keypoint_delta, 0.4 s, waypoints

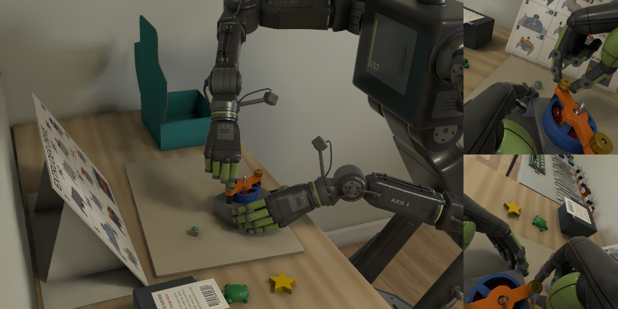R 24 622 1015, 1 100 0, 2 0 -100, 5, tips 15 32 124, 16 60 125, 7 44 72, -10 40 63, -21 39 57. L 82 681 1025, -62 54 57, 68 1 73, 96, tips 16 15 121, 22 -111 121, 5 -111 125, -11 -103 123, -28 -104 103. Base. Camera 1529, 2 48 88, 100 -5 0

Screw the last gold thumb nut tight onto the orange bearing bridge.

R500502500509500493491500507t502521493i503480493m500500495r500500495l501501497 L499500497503499502501501504t500489502i498514504m500513502r500500500 B500500500
